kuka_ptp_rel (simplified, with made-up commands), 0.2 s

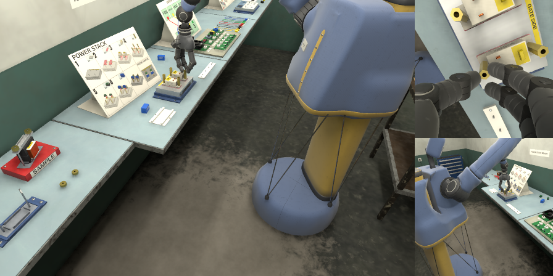R joints 133 28 -137 115 -54 25 -138, 697 -173 929, -1 0 -100, 61 -79 -1, 6, tips 0 -15 177, 15 14 179, -15 12 178. Torso joints 563. Base. Camera 751 1184 1579, -10 -77 -63, -99 11 3

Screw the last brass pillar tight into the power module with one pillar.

PTP_REL {A1 -1.00, A2 0.79, A3 1.52, A4 -0.09, A5 -1.51, A6 -0.49, A7 1.96}
GRIP(4.3)
SET_thumb({thumb_x 0.0, thumb_y -1.7, thumb_z 0.1})
SET_index({index_x 0.0, index_y 2.6, index_z -0.5})
SET_middle({middle_x 0.0, middle_y -1.3, middle_z 0.0})
